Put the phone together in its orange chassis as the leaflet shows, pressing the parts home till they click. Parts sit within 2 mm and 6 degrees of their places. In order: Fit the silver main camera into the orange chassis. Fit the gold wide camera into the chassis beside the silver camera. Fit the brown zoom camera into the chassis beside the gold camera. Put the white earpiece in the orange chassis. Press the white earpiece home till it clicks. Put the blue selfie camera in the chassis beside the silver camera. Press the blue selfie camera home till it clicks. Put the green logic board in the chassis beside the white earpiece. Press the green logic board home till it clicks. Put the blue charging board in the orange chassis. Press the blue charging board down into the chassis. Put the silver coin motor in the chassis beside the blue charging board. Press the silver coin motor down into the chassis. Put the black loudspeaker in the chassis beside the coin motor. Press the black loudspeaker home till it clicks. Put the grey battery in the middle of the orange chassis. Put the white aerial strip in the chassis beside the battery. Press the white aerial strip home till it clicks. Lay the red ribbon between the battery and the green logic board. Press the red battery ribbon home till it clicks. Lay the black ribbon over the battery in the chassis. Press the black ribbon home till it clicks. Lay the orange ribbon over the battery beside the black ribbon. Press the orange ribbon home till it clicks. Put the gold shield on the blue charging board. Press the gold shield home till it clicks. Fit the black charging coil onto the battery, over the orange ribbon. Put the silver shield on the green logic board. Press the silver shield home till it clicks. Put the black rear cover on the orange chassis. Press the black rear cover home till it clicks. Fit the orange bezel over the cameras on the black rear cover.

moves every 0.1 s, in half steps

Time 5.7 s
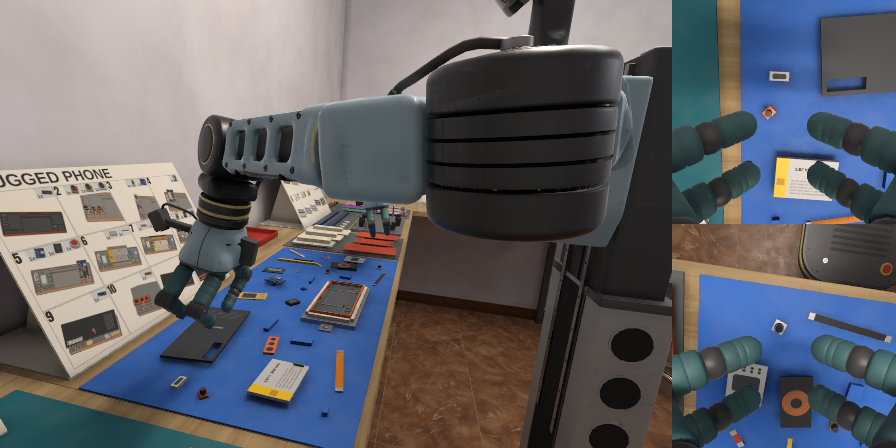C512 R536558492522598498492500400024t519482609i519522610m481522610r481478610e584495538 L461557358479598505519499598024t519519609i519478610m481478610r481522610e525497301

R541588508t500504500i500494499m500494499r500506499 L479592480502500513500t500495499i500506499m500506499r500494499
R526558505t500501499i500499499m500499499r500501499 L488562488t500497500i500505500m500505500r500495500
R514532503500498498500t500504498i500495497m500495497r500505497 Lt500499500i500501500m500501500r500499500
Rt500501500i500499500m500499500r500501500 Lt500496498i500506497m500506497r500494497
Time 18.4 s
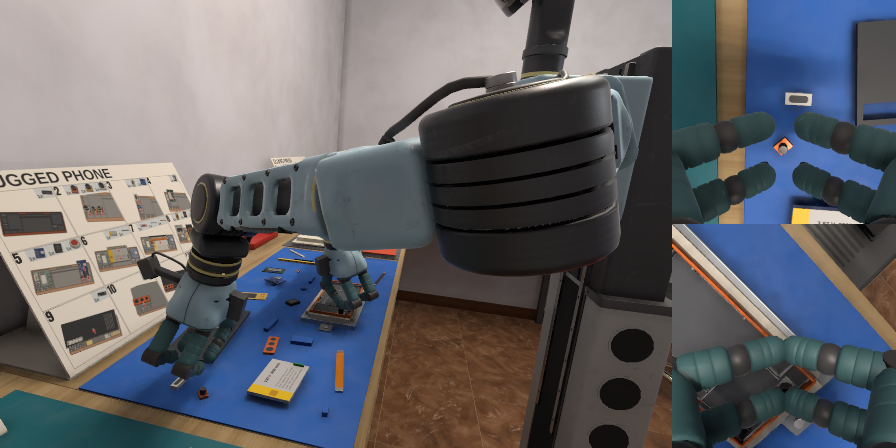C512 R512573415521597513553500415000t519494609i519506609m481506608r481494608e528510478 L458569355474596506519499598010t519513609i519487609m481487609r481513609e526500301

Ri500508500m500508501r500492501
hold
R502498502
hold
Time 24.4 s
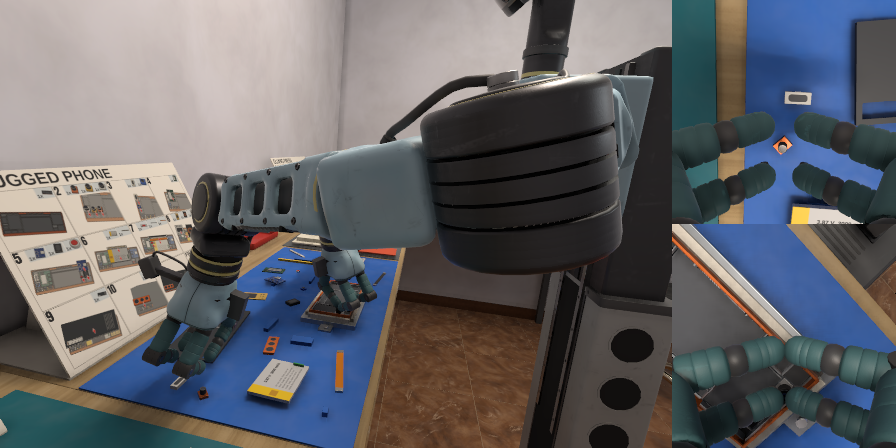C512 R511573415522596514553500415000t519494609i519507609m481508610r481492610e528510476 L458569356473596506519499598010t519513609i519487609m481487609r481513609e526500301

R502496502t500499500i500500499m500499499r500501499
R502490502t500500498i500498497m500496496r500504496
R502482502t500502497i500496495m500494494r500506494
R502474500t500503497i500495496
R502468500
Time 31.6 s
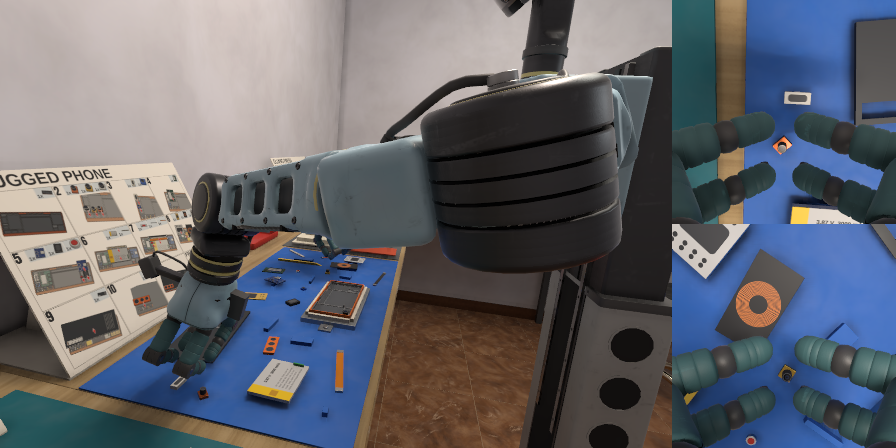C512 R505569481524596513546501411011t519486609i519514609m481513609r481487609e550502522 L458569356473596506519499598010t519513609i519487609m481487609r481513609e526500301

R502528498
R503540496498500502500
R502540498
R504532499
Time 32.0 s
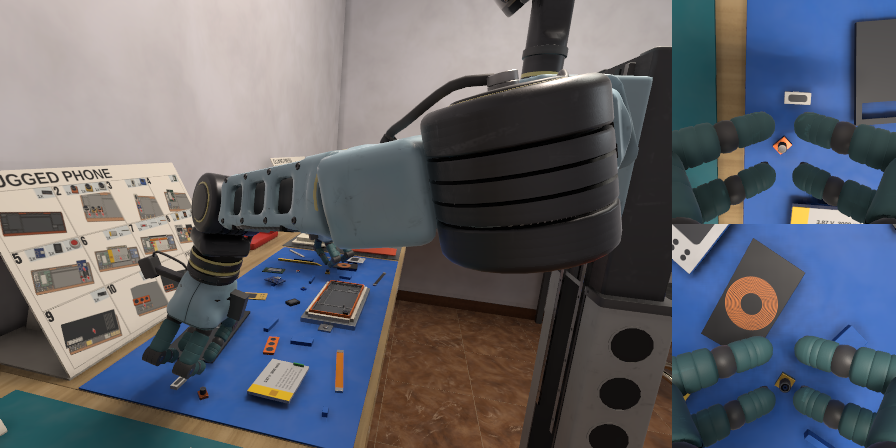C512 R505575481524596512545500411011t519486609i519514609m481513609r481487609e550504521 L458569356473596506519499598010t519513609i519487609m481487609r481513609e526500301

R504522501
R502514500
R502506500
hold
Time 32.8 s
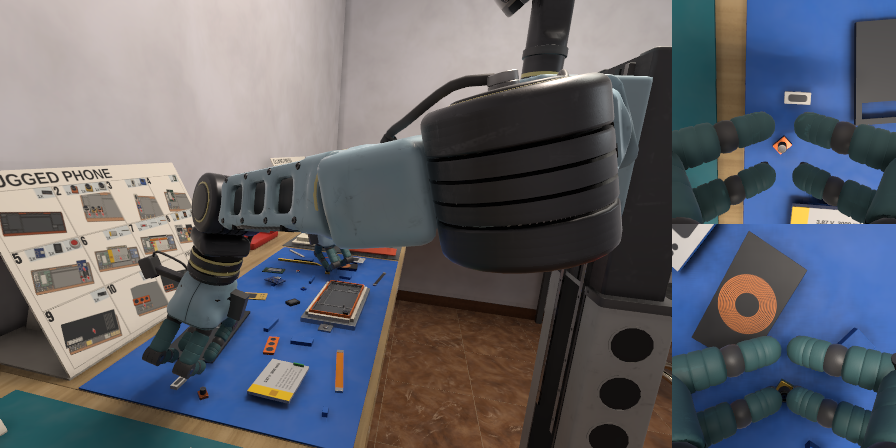C512 R505577481523597512546500411002t519491609i519509609m481509609r481491609e550506521 L458569356473596506519499598010t519513609i519487609m481487609r481513609e526500301

R502498500t500505500i500495500m500495500r500505500
R502492500t500500499i500500499m500499499r500501499
R502486500t500502498i500497497m500496497r500504497
R502478500t500503497i500495496m500494495r500506495
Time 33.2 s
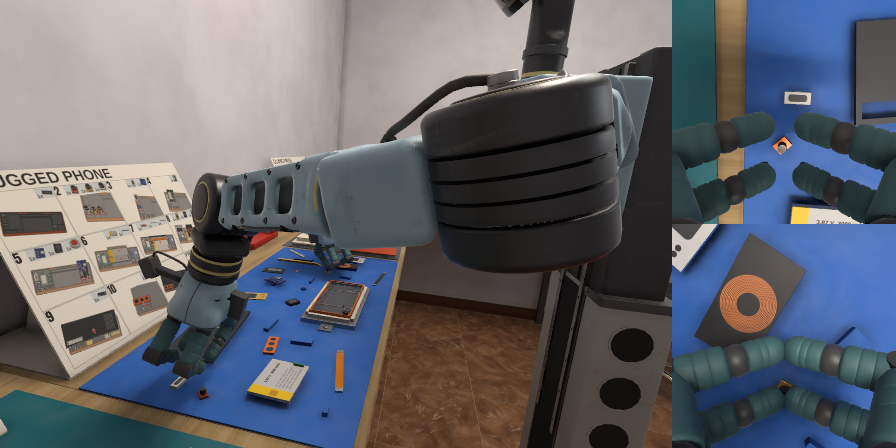C512 R505576481523597512546500411000t519494608i519507608m481508609r481492609e550505521 L458569356473596506519499598010t519513609i519487609m481487609r481513609e526500301

R502470500
R504466501t500503498i500495497m500493495r500507495
R502466500i500495497
R502474500
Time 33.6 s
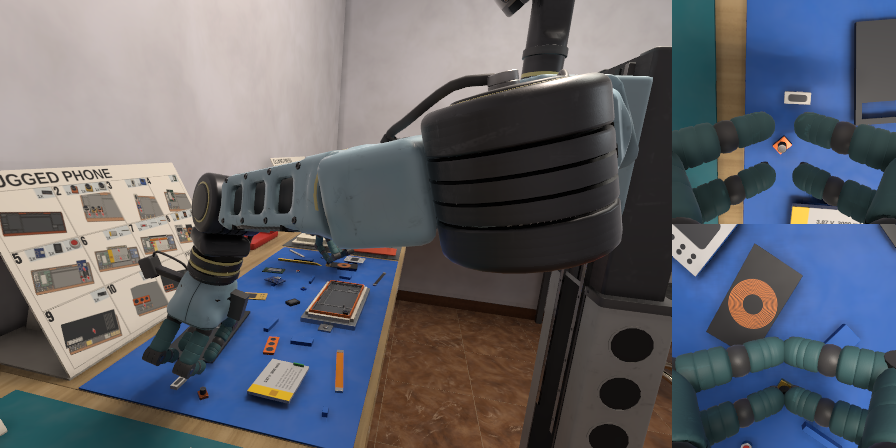C512 R505571481523597512546500411000t519494608i519506608m481508609r481492609e551504522 L458569356473596506519499598010t519513609i519487609m481487609r481513609e526500301

hold
R502494500
hold
hold
R504490480500502500500
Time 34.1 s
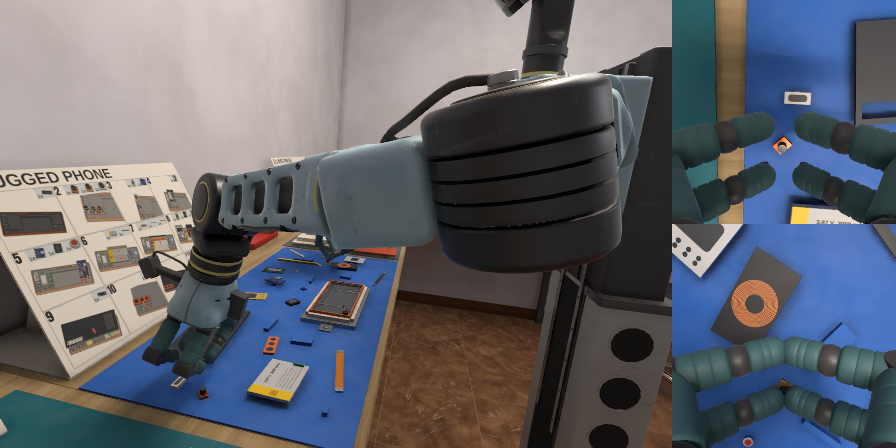C512 R505570481523597512546500411000t519494608i519506608m481508609r481492609e550503522 L458569356473596506519499598010t519513609i519487609m481487609r481513609e526500301

R508482457500504500500
R512476425500506500500
R518476398500506500500
R520478377500508500500
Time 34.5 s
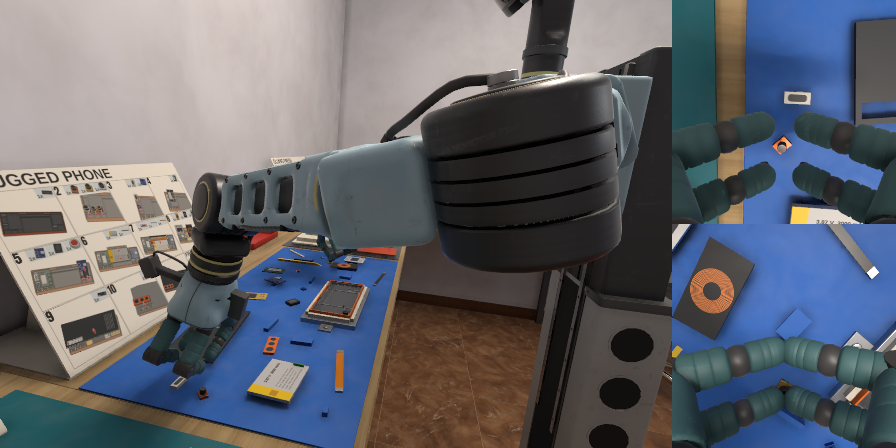C512 R507567469523597512543500410000t519494608i519506608m481508609r481492609e547503519 L458569356473596506519499598010t519513609i519487609m481487609r481513609e526500301

R522482364500508500500
R523490358500508500500e438508421
R524496356500508500500
R524502356498508500500
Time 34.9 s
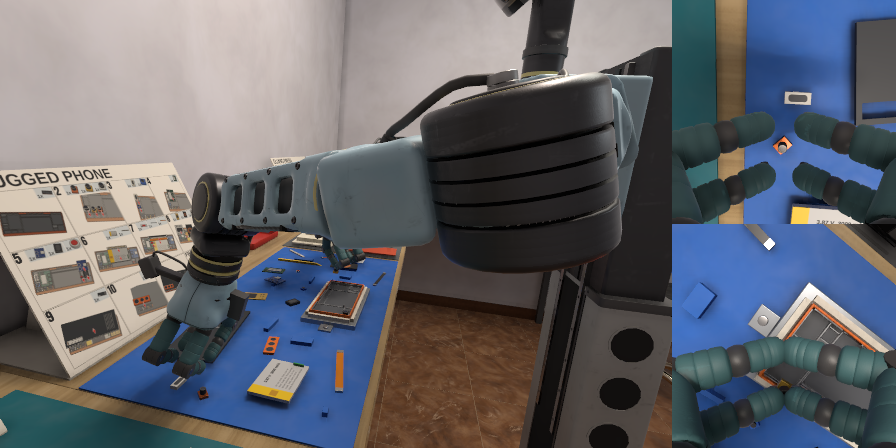C512 R510565447524596511539501408000t519494608i519506608m481508609r481492609e538505507 L458569356473596506519499598010t519513609i519487609m481487609r481513609e526500301

R526506356498510500500
R524512364
R522516374498508500500
R519520394498506502500
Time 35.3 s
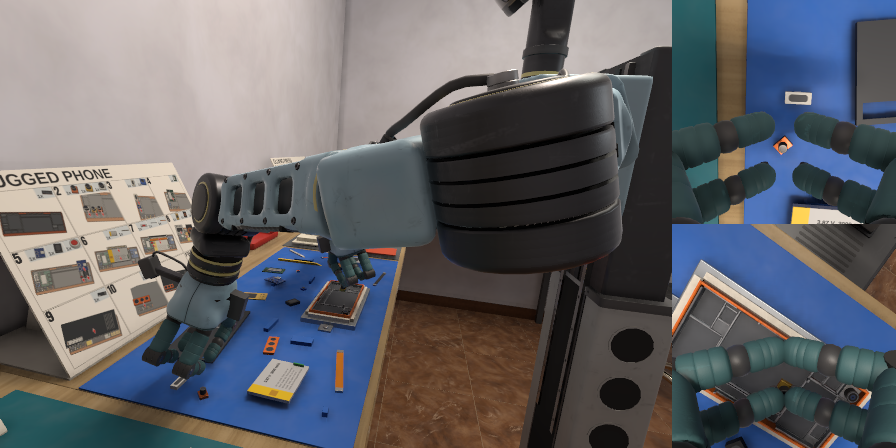C512 R514567426525596510535501406000t519494608i519506608m481508609r481492609e531508491 L458569355473596506519499598010t519513609i519487609m481487609r481513609e526500301

R516522416498506502500
R513518445
hold
R504504491
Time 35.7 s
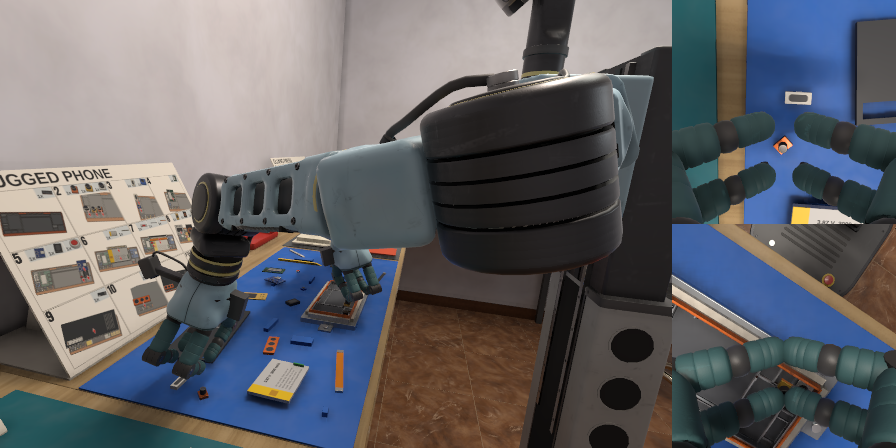C512 R516570417525596509533501406000t519494608i519506608m481508609r481492609e529510482 L458569356473596506519499598010t519513609i519487609m481487609r481513609e526500301

hold
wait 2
R502506502500498500500
R504512503500496500500
R504516503
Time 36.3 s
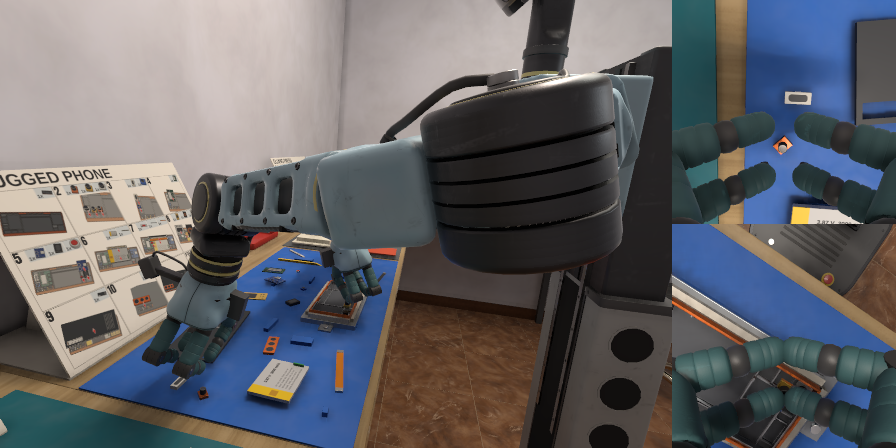C512 R516571417525596509534500406000t519494608i519506608m481508609r481492609e529510482 L458569356473596506519499598010t519513609i519487609m481487609r481513609e526500301

R502518502
R502514500500498500500
hold
hold
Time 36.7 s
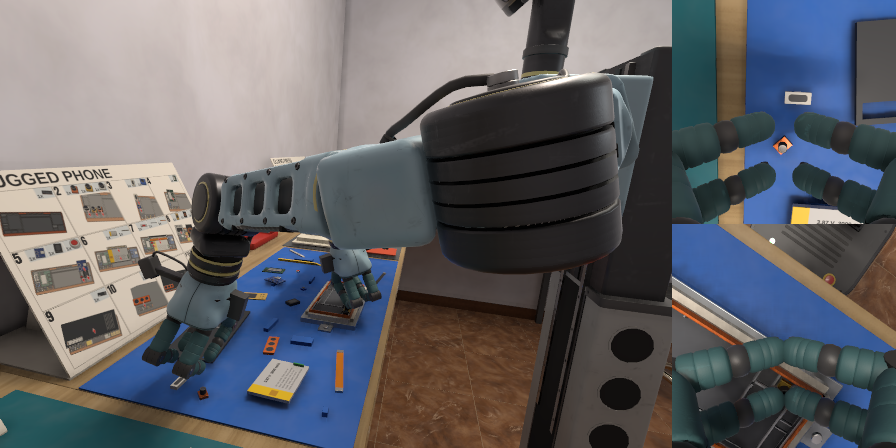C512 R516573417525596510535500406000t519494608i519506608m481508609r481492609e529511482 L458569356473596506519499598010t519513609i519487609m481487609r481513609e526500301

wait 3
R504498503
R503500505
R503506505
R502510502
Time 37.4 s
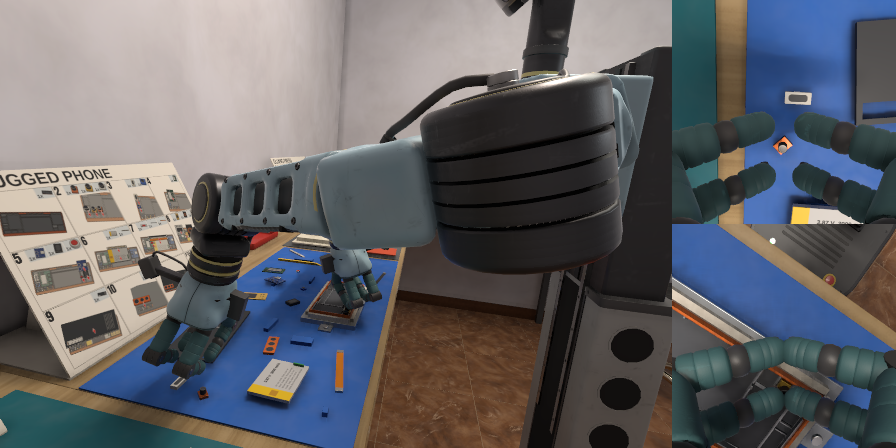C512 R516573417525596510535500406000t519494608i519506608m481508609r481492609e529511482 L458569356473596506519499598010t519513609i519487609m481487609r481513609e526500301

R502510502
hold
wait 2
R502504502t500502498i500496497m500494496r500506496
R501502504t500498500i500501499m500498498r500501498
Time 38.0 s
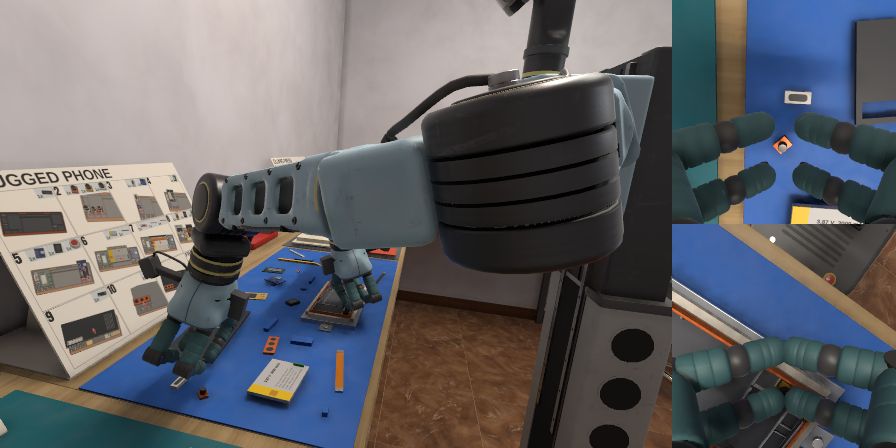C512 R516574417524597509535500406000t519494608i519506608m481508609r481492609e529512482 L458569356473596506519499598010t519513609i519487609m481487609r481513609e526500301

R501500504t500494501i500505501m500503500r500496500
R501498504t500493501i500507501m500505500r500494500
R501492504m500506501r500494501
R501482504500498500500t500495501i500506501m500508502r500495501
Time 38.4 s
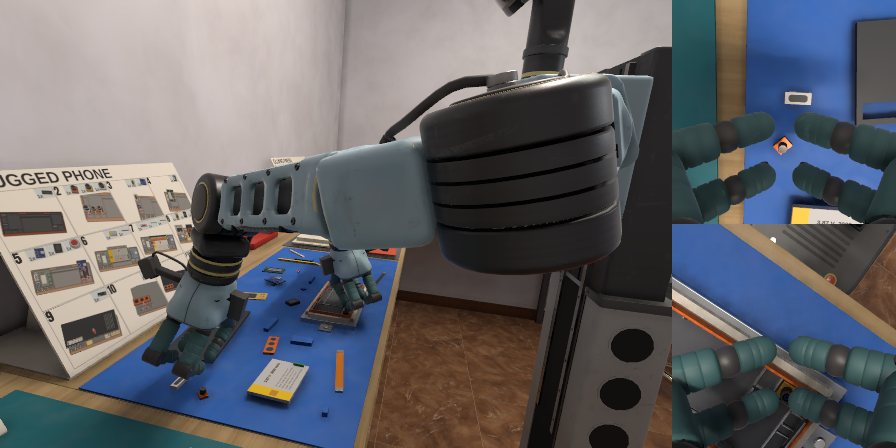C512 R516574418525596510535500406008t519488609i519511609m481511608r481488608e529511482 L458569356473596506519499598010t519513609i519487609m481487609r481513609e526500301

R496470520500494500500t500497500m500504500
R488458542500486500500m500502500
R477452579500478500500i500501500
R469450610500472500500
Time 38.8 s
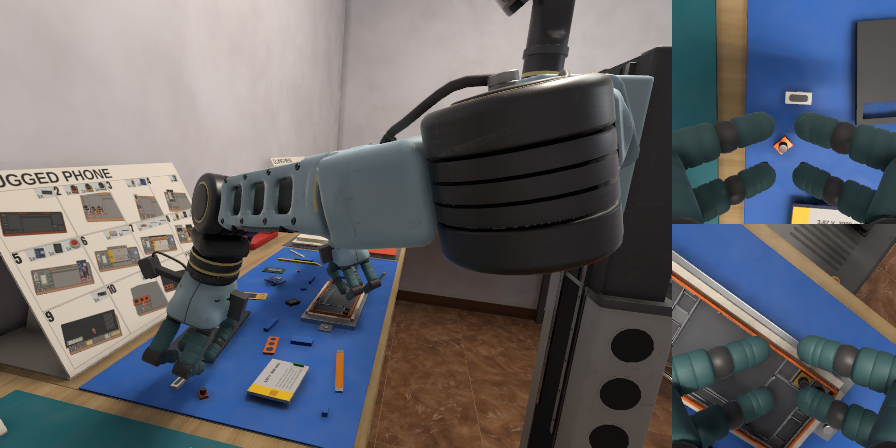C512 R514568423524597511541500409014t519485609i519515609m481515609r481485609e529508487 L458569355473596506519499598010t519513609i519487609m481487609r481513609e526500301

R459454639500466500500
R454462654500464500500
R450474665500462500500
R449486667502462498500
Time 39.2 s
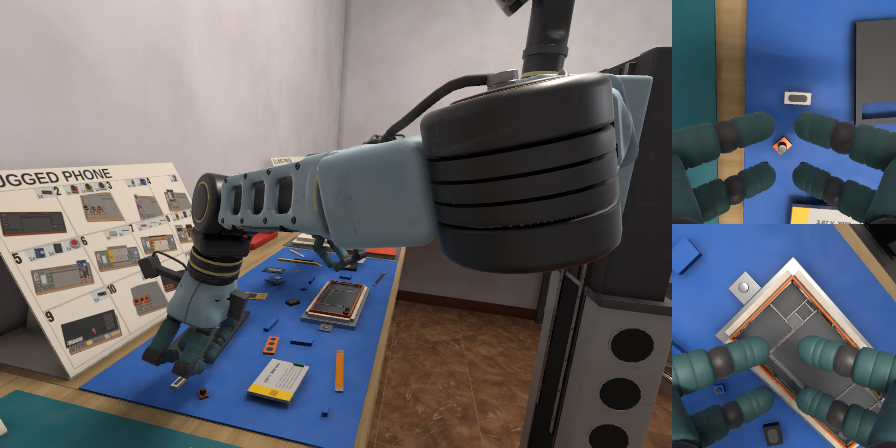C512 R506562444521597514557500418014t519485609i519515609m481515609r481485609e534503502 L458569356473596506519499598010t519513609i519487609m481487609r481513609e526500301

R451498660502462500500
R457506649502466500500
R464516625502470500500
R472520603502476500500
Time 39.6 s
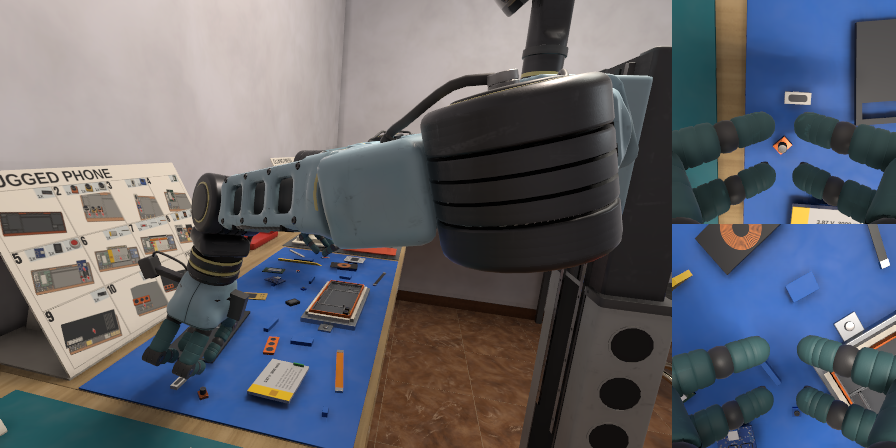C512 R499562465519597518570500428014t519485609i519515609m481515609r481485609e541500513 L458569356473596506519499598010t519513609i519487609m481487609r481513609e526500301

R483518568502484500500
hold
hold
hold
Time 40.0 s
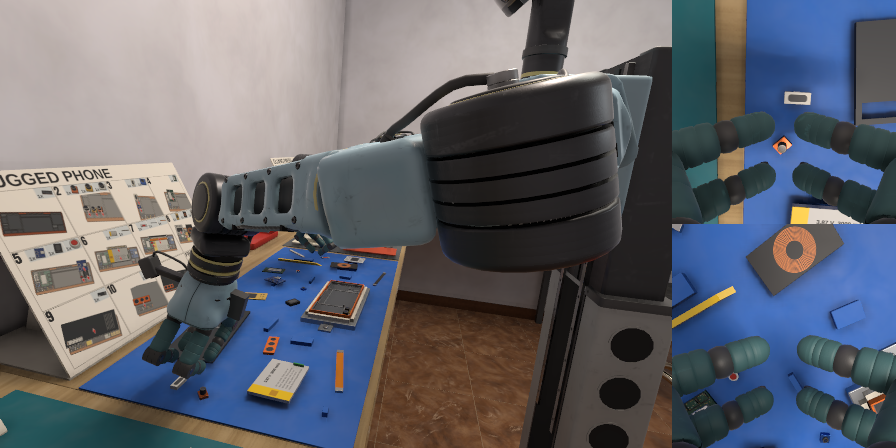C512 R495565476517597520576500435014t519485609i519515609m481515609r481485609e543500516 L458569356473596506519499598010t519513609i519487609m481487609r481513609e526500301

hold
hold
L500514502
L498528502
L498538500
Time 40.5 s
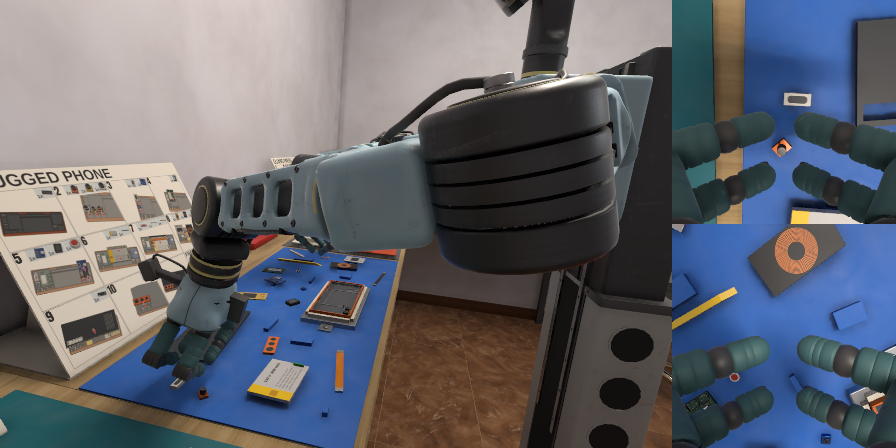C512 R495565476517596520576500435014t519485609i519515609m481515609r481485609e543500516 L458571356474596506519499598010t519513609i519487609m481487609r481513609e526501301

L498540498
L500532500
L502524500
hold
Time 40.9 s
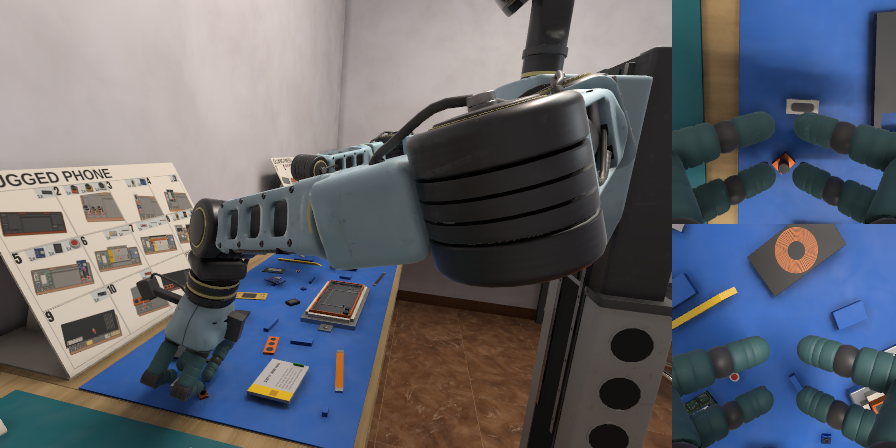C512 R495565476517596520576500435014t519485609i519515609m481515609r481485609e543500516 L458576356474596506519499598010t519513609i519487609m481487609r481513609e525503302

hold
hold
Lt500495500i500505500m500505500r500495500
hold
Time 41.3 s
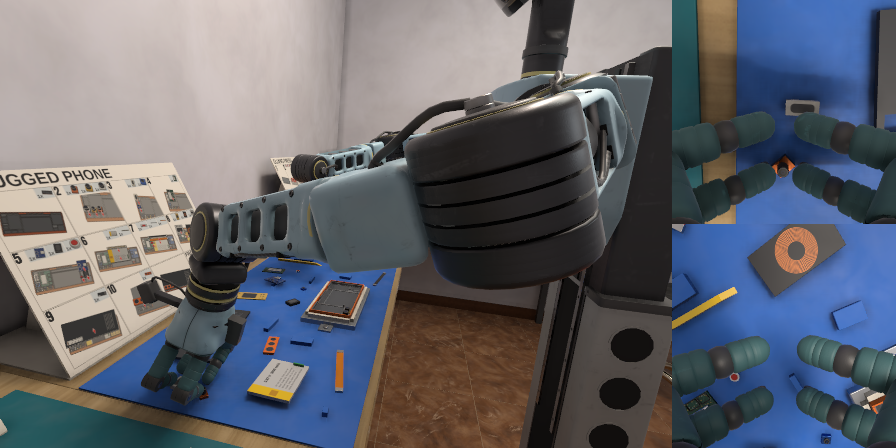C512 R495565476517596520576500435014t519485609i519515609m481515609r481485609e543500516 L458577356473596506519499598009t519513609i519488609m481488609r481513609e525503302

Lt500495500i500505500m500505500r500495500
Lt500495500i500505500m500505500r500495500
Lt500495500i500505500m500505500r500495500
L502492500t500500499i500501499m500501499r500499499
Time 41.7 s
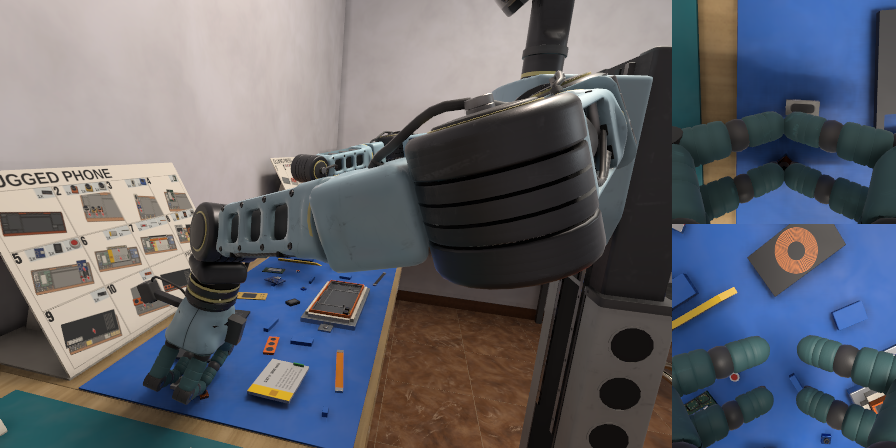C512 R495565476517596520576500435014t519485609i519515609m481515609r481485609e543500516 L458577356473596506519499598000t519507609i519493609m481493609r481508609e525503302

L502486500t500498498i500505497m500505497r500495497
L502478500t500497497i500505496m500506496r500495496
L502470500i500506496m500506496r500494496
L504466501t500496497i500506496m500507495r500493495
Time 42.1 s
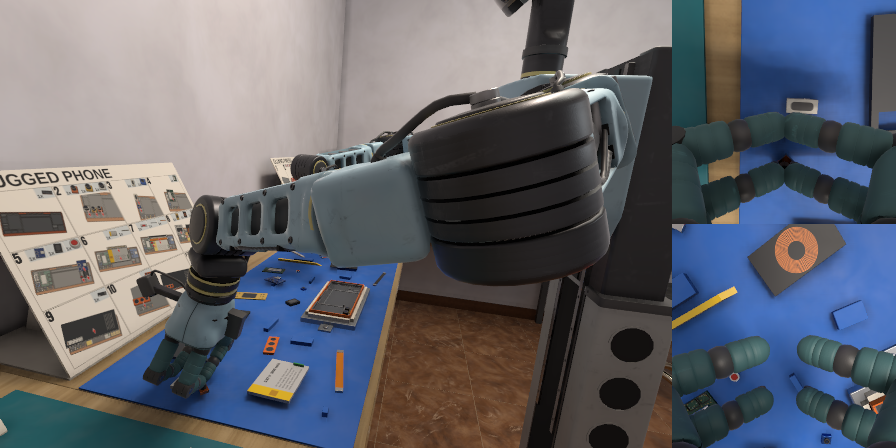C512 R495565476517596520576500435014t519485609i519515609m481515609r481485609e543500516 L458574355473596506519499598000t519506609i519494609m481493609r481507609e526502302

L504466501
L504474501
hold
hold
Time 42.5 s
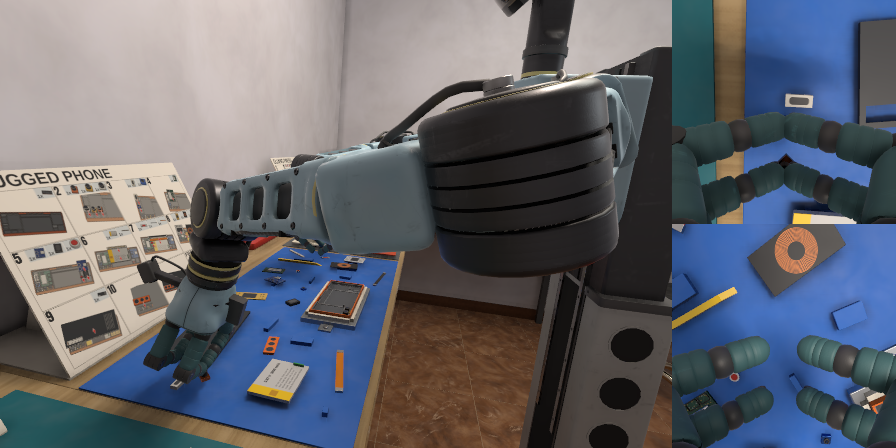C512 R495565476517596520576500435014t519485609i519515609m481515609r481485609e543500516 L458570356473596506519499598000t519506608i519495609m481493609r481507609e526501301

hold
hold
hold
hold
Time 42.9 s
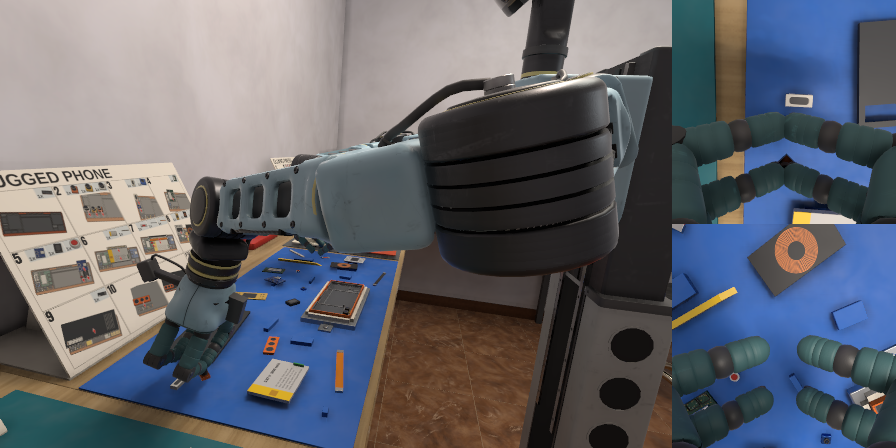C512 R495565476517596520576500435014t519485609i519515609m481515609r481485609e543500516 L458570355473596506519499598000t519506608i519495609m481494609r481507609e526501301

hold
hold
hold
hold
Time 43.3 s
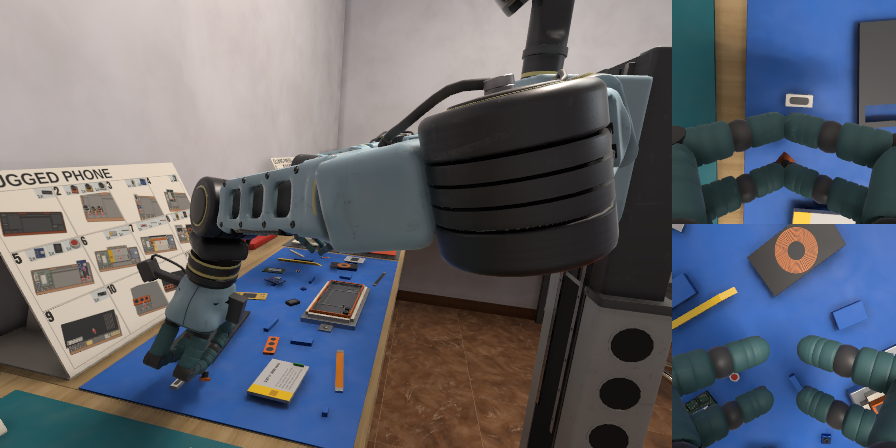C512 R495565476517596520576500435014t519485609i519515609m481515609r481485609e543500516 L458570355473596506519499598000t519506608i519495609m481495609r481506608e526501301

hold
hold
L504498503500498500500
L515490517500492500500
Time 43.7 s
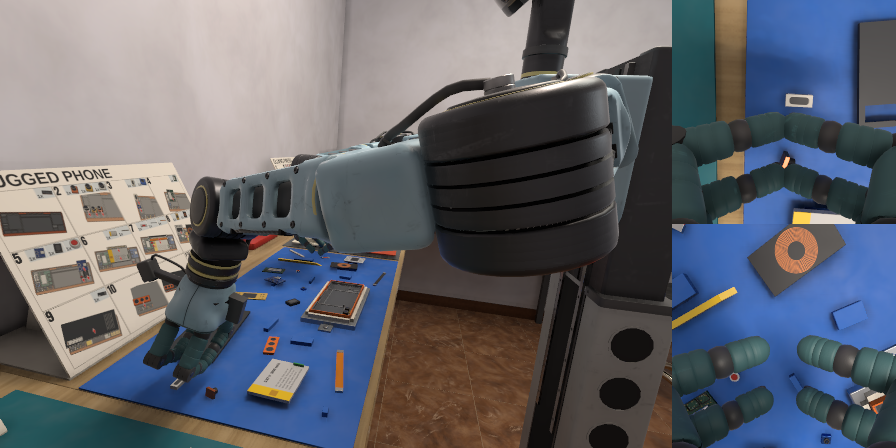C512 R495565476517596520576500435014t519485609i519515609m481515609r481485609e543500516 L458570355473596506519499598000t519506608i519495609m481495609r481506608e526501301

L530482534500486500500
L550476559498478502500
L568476578498472500500
L583480596500466500500
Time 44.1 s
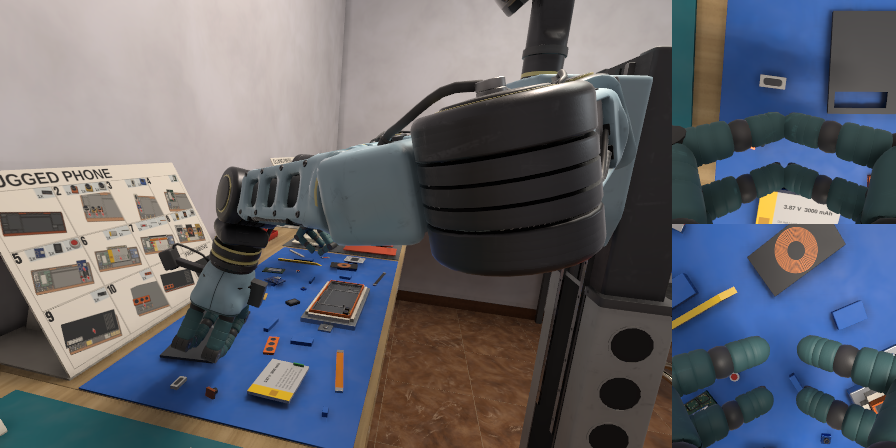C512 R495565476517596520576500435014t519485609i519515609m481515609r481485609e543500516 L462568361473596503511500599000t519506608i519495609m481495609r481506608e525501302

L592484605500462500500
L597488610500460500500
L600492613500458500500e443530573
L602496613500458500500
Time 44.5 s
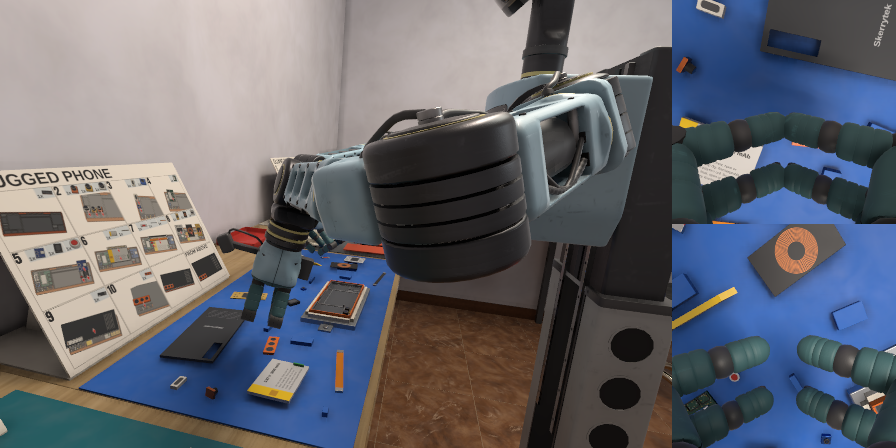C512 R495565476517596520576500435014t519485609i519515609m481515609r481485609e543500516 L478565379473596497488500599000t519506608i519495609m481495609r481506608e518505310

L602498613500458500500
L602502613500460500500
L601508611500460498500
L596512606500462498500
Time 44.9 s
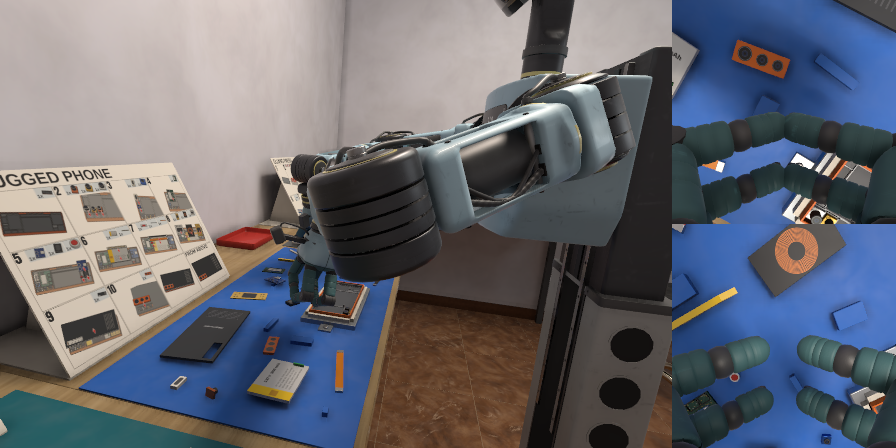C512 R495565476517596520576500435014t519485609i519515609m481515609r481485609e543500516 L493566397474596491466500594000t519506608i519495609m481495609r481506608e509512326

L587516596500464498500e473536621
L574520581500470500500e478518606
L558520566500476500500e481502586
L539516542500484500500e489496557
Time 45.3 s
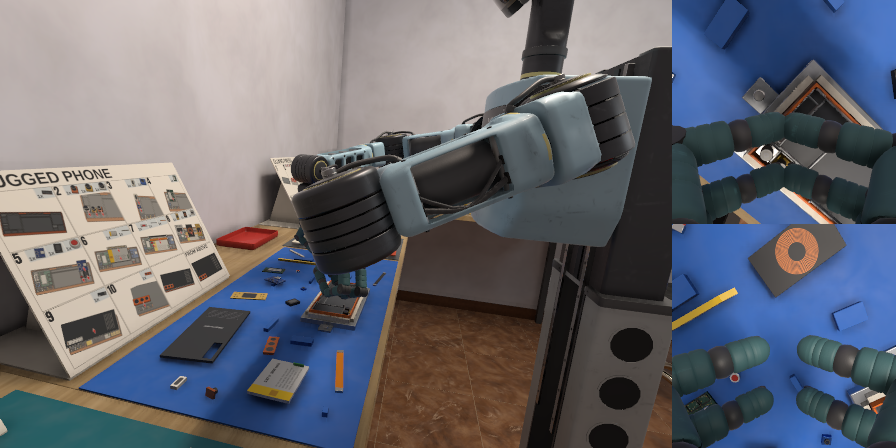C512 R495565476517597520576500435014t519485609i519515609m481515609r481485609e543500516 L504568410476596486452500587000t519506608i519495609m481495609r481506608e505516343

hold
L511502508502496500500
L504500501
hold
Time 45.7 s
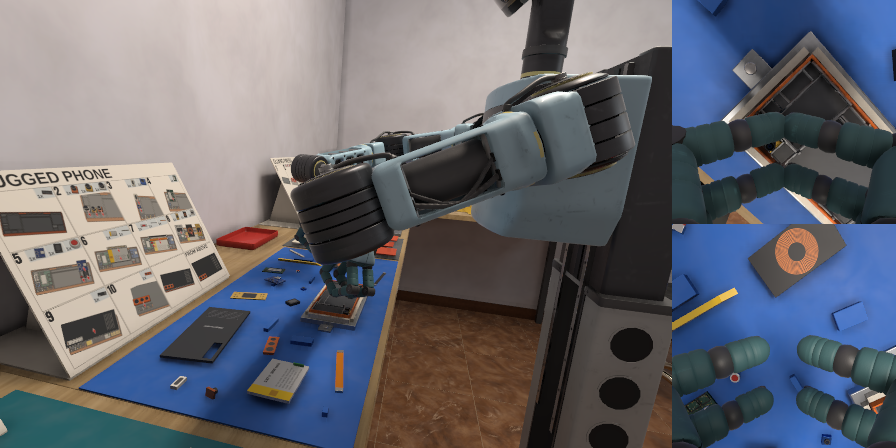C512 R495565476517597520576500435014t519485609i519515609m481515609r481485609e543500516 L508570414477596485447500585000t519506608i519495609m481495609r481506608e504516347

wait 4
L500500498
hold
hold
L487490481t500497498i500505496m500504496r500496496
L473480462t500501499i500500498m500500498r500500498
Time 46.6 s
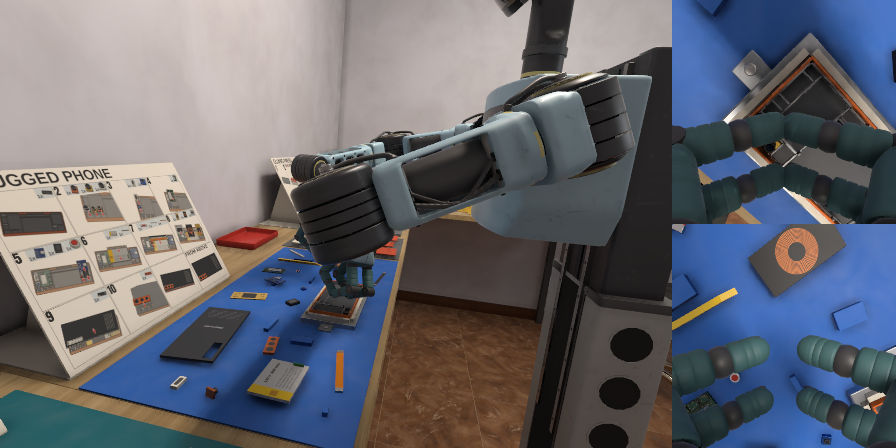C512 R495565476517597520576500435014t519485609i519515609m481515609r481485609e543500516 L507570414477596486447500585000t519506608i519495609m481495609r481506608e504516346

L451474436500498500500t500506500i500494500m500494500r500505500
L435474414t500507501i500493501m500493501r500507501
L422478397i500494501
L416484388500498500500
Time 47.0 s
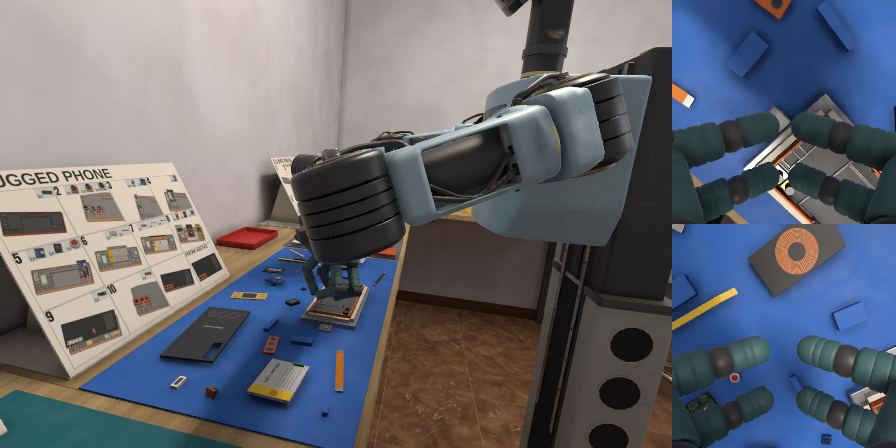C512 R495565476517597520576500435014t519485609i519515609m481515609r481485609e543500516 L500566404477596486446500584006t519512609i519490609m481489609r481511608e506511334

L415490384
L413492381
L413496381498498502500
L411498381
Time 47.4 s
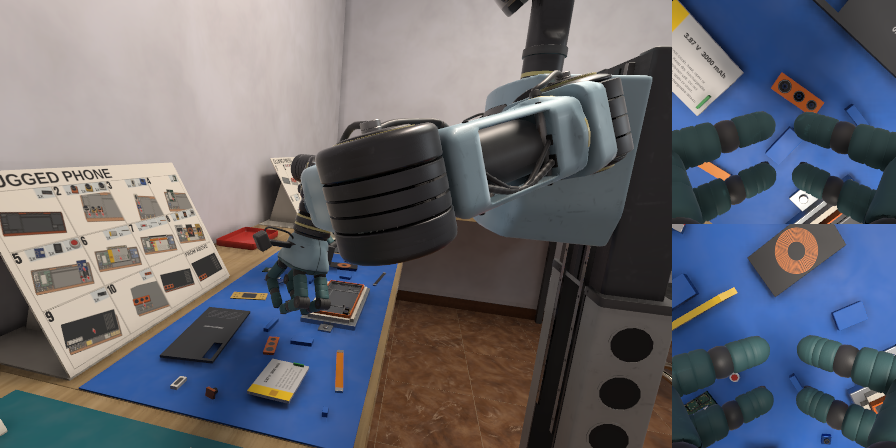C512 R495565476517597520576500435014t519485609i519515609m481515609r481485609e543500516 L485565384478596486446500584010t519513609i519487609m481487609r481513609e512506317

L411502381500496502500
L411506381
L416512386
L424514396
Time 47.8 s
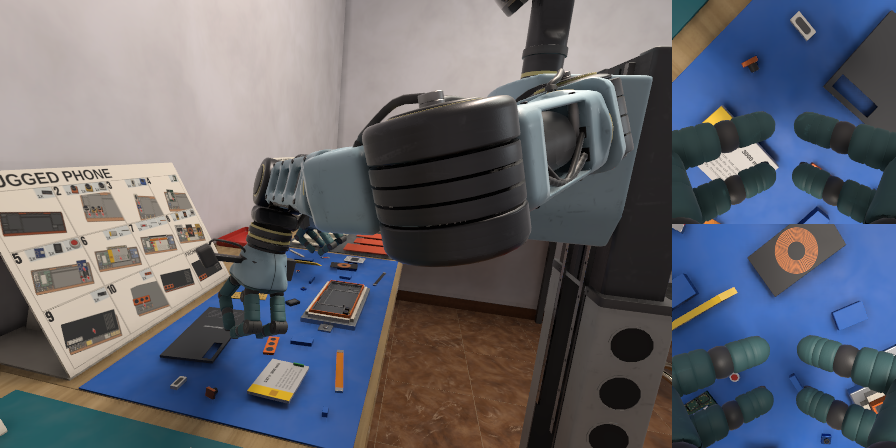C512 R495565476517597520576500435014t519485609i519515609m481515609r481485609e543500516 L471566365478596486444500583010t519513609i519487609m481487609r481513609e520502307

L437518413500498502500
L450520431
L468518455
L484510477
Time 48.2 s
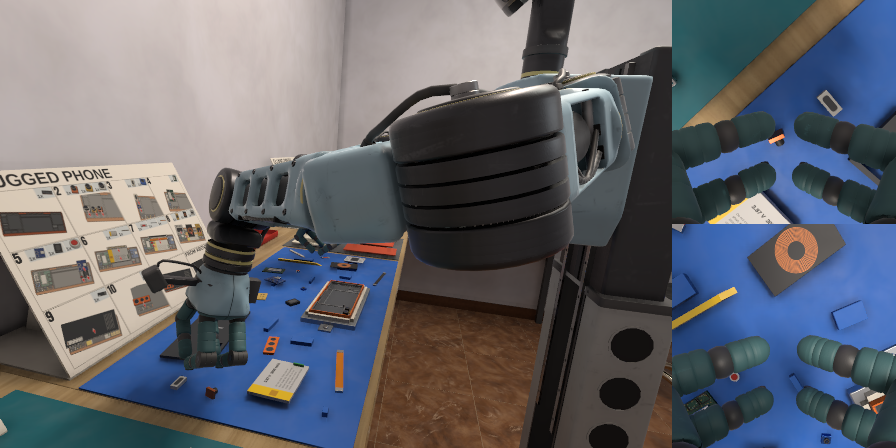C512 R495565476517597520576500435014t519485609i519515609m481515609r481485609e543500516 L462569353478596485444499583010t519513609i519487609m481487609r481513609e523501304

hold
hold
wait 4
L504498503
L503498505
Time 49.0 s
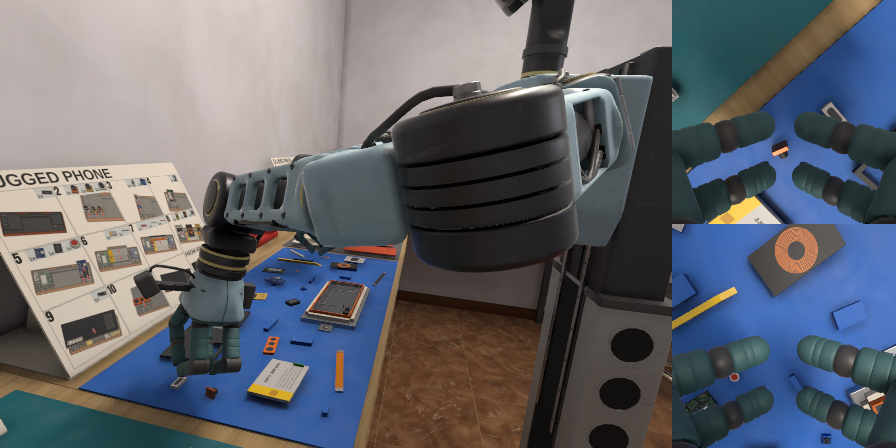C512 R495565476517596520576500435014t519485609i519515609m481515609r481485609e543500516 L461570352477596485444499583010t519513609i519487609m481487609r481513609e523502304

hold
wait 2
L502498500
hold
L502498500500502500500t500495500i500505500m500505500r500495500
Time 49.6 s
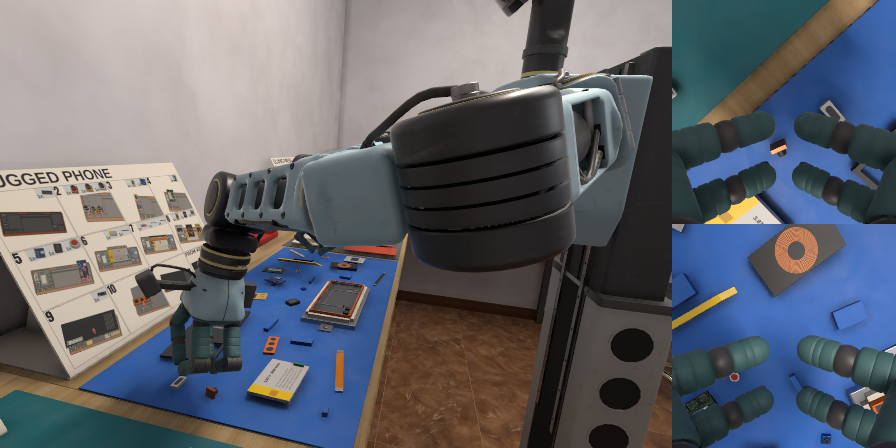C512 R495565476517596520576500435014t519485609i519515609m481515609r481485609e543500516 L461570352477596485444499583010t519513609i519487609m481487609r481513609e523502304

L502500502498516500500
L501502506498536500500t500495500i500505500m500505500r500495500
L500504510498560502500t500495500i500505500m500505500r500495500
L502506513500580502500t500497500i500503500m500503500r500497500
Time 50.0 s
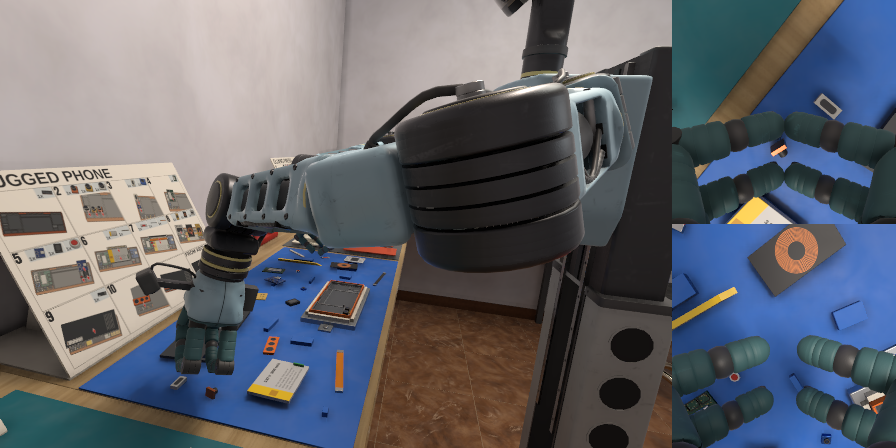C512 R495565476517596520576500435014t519485609i519515609m481515609r481485609e543500516 L461570353475596489461500592000t519507609i519493610m481493609r481507609e523501304

L501508515499594504500t500498498i500503498m500503498r500497498
L503508515501602504500t500496497i500506496m500506496r500495496
L501508516501602504500i500508495m500507495r500493495
L501510515501596504500t500496497i500507495
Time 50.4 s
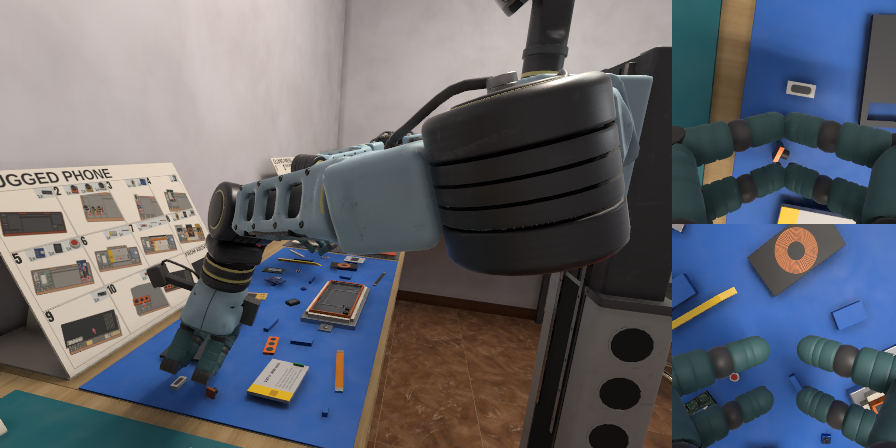C512 R495565476517596520576500435014t519485609i519515609m481515609r481485609e543500516 L461572356471596504514500599000t519506609i519494609m481495609r481506608e527501301

L502508513501584504500e507494493
L502508509502568502500e505494495
L501510504502546502500e500494498
L502516502
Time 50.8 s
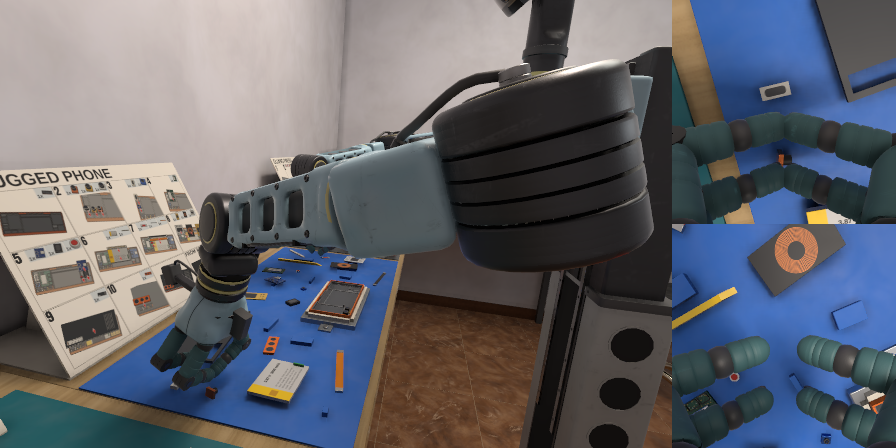C512 R495565476517596520576500435014t519485609i519515609m481515609r481485609e543500516 L461573357473595514547500588000t519506608i519495609m481495609r481506608e528500300

L502516500
L502516500
L502512500
hold
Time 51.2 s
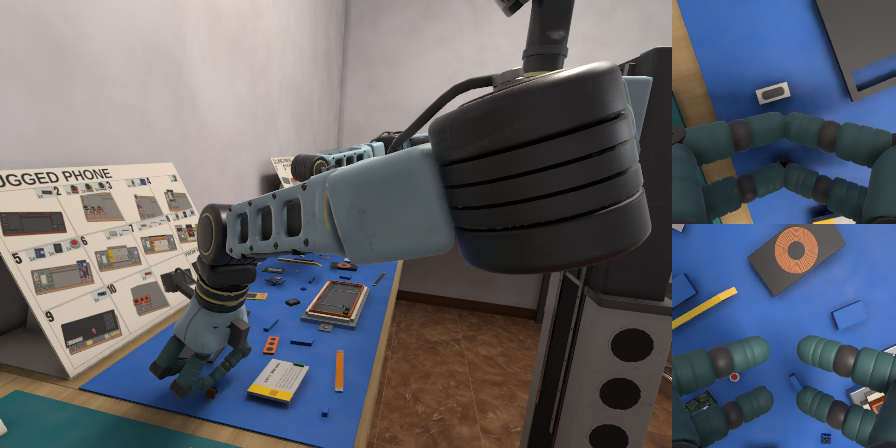C512 R495565476517596520576500435014t519485609i519515609m481515609r481485609e543500516 L461576357473595515550500587000t519506608i519495609m481495609r481506608e528500300

L500504498
L499500494
L498500491
L496500491
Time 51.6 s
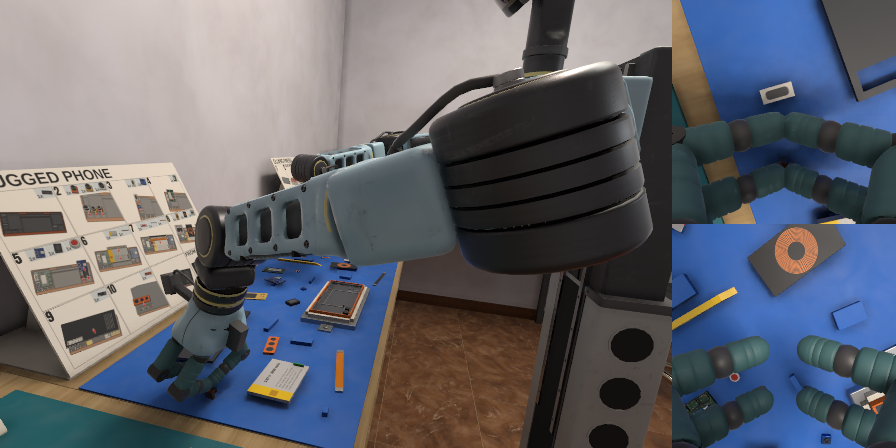C512 R495565476517597520576500435014t519485609i519515609m481515609r481485609e543500516 L460576357473595515550500587000t519506608i519495609m481495608r481506608e528500300

L496500491
L496500491
L496500491
L496502489
